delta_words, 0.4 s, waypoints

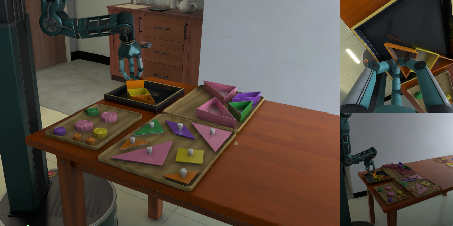R -136 459 1385, 10 99 -3, 6 -3 -100, 0, tips 0 -6 151, 9 5 152, -6 3 151. Base. Camera 530, 1 40 92, 100 -4 0

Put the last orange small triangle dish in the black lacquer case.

R right 2 down 10 near 4 tipaway 0 open 19t500519488i472485478m524486481
